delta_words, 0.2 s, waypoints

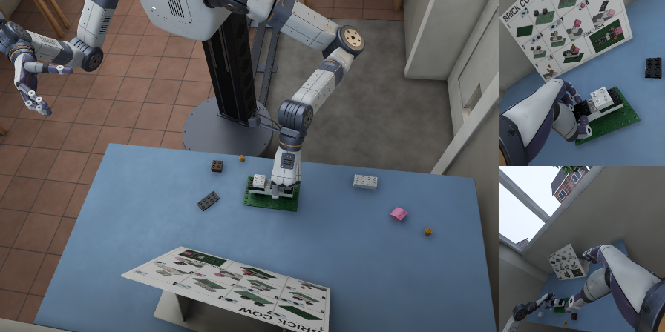R -548 662 644, 93 19 -30, -31 3 -95, 96, tips 15 -12 123, 21 106 124, 4 106 125, -13 107 122, -28 104 102. L -9 943 484, -14 99 0, 13 2 99, 16, tips 16 -24 106, 17 -65 108, 6 -45 62, -10 -42 56, -22 -42 51. Base. Camera 1002, -8 86 51, 100 9 0

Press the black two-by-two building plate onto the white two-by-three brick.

R right 1 near 1 tipaway 0 L right 1 tipaway 0 open 4t500504500i499497500m500500500r500500500l500500500 B500500500
